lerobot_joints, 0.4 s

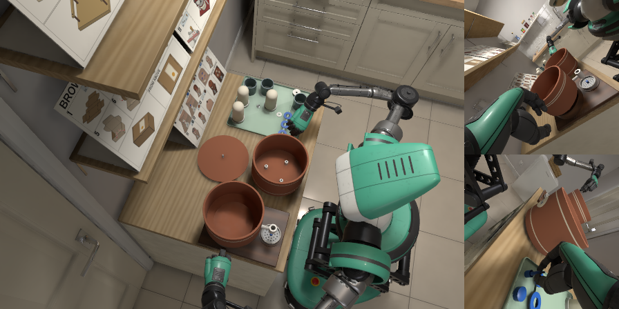R joints 122 115 -104 131 117 -64 -75, 377 -324 50, 34 1 -94, 16 99 7, 0, tips 15 37 124, 16 56 125, 7 44 67, -10 41 60, -21 40 55. L joints 80 62 -24 82 120 -104 -60, 499 332 246, 18 -25 -95, -3 97 -26, 24, tips 15 -27 124, 24 -66 126, 7 -66 125, -10 -41 66, -22 -39 60. Torso joints 162. Base. Camera 396 550 1556, 12 -42 -90, -96 -27 0
{"right_j1.pos": 122.1, "right_j2.pos": 114.8, "right_j3.pos": -104.2, "right_j4.pos": 131.1, "right_j5.pos": 117.2, "right_j6.pos": -64.2, "right_j7.pos": -75.3, "right_grip.pos": 0, "right_thumb_x.pos": 14.9, "right_thumb_y.pos": 37.1, "right_thumb_z.pos": 124.1, "right_index_x.pos": 16.3, "right_index_y.pos": 56.1, "right_index_z.pos": 125.1, "right_middle_x.pos": 6.6, "right_middle_y.pos": 43.9, "right_middle_z.pos": 67.3, "right_ring_x.pos": -9.7, "right_ring_y.pos": 41.0, "right_ring_z.pos": 60.3, "right_little_x.pos": -21.3, "right_little_y.pos": 40.1, "right_little_z.pos": 54.6, "left_j1.pos": 80.3, "left_j2.pos": 62.5, "left_j3.pos": -24.1, "left_j4.pos": 81.5, "left_j5.pos": 119.9, "left_j6.pos": -103.5, "left_j7.pos": -60.1, "left_grip.pos": 25, "left_thumb_x.pos": 15.3, "left_thumb_y.pos": -27.3, "left_thumb_z.pos": 124.5, "left_index_x.pos": 24.2, "left_index_y.pos": -66.3, "left_index_z.pos": 125.5, "left_middle_x.pos": 6.5, "left_middle_y.pos": -66.1, "left_middle_z.pos": 125.3, "left_ring_x.pos": -9.9, "left_ring_y.pos": -40.7, "left_ring_z.pos": 66.3, "left_little_x.pos": -21.5, "left_little_y.pos": -38.6, "left_little_z.pos": 60.0, "t1.pos": 161.7, "forward.pos": 0.0, "left.pos": 0.0, "turn_left.pos": 0.0}

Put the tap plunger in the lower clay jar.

{"right_j1.pos": 127.3, "right_j2.pos": 112.4, "right_j3.pos": -97.9, "right_j4.pos": 129.8, "right_j5.pos": 120.8, "right_j6.pos": -71.8, "right_j7.pos": -68.9, "right_grip.pos": 0, "right_thumb_x.pos": 15.2, "right_thumb_y.pos": 41.9, "right_thumb_z.pos": 122.8, "right_index_x.pos": 16.8, "right_index_y.pos": 52.1, "right_index_z.pos": 123.8, "right_middle_x.pos": 6.6, "right_middle_y.pos": 43.8, "right_middle_z.pos": 67.0, "right_ring_x.pos": -9.7, "right_ring_y.pos": 41.9, "right_ring_z.pos": 58.4, "right_little_x.pos": -21.3, "right_little_y.pos": 41.1, "right_little_z.pos": 53.6, "left_j1.pos": 80.0, "left_j2.pos": 62.5, "left_j3.pos": -24.1, "left_j4.pos": 81.6, "left_j5.pos": 119.9, "left_j6.pos": -103.4, "left_j7.pos": -60.3, "left_grip.pos": 25, "left_thumb_x.pos": 15.4, "left_thumb_y.pos": -27.2, "left_thumb_z.pos": 124.5, "left_index_x.pos": 24.2, "left_index_y.pos": -66.7, "left_index_z.pos": 125.5, "left_middle_x.pos": 6.7, "left_middle_y.pos": -66.8, "left_middle_z.pos": 125.3, "left_ring_x.pos": -9.9, "left_ring_y.pos": -40.7, "left_ring_z.pos": 65.8, "left_little_x.pos": -21.3, "left_little_y.pos": -38.6, "left_little_z.pos": 60.0, "t1.pos": 162.9, "forward.pos": 0.0, "left.pos": 0.1, "turn_left.pos": 0.0}
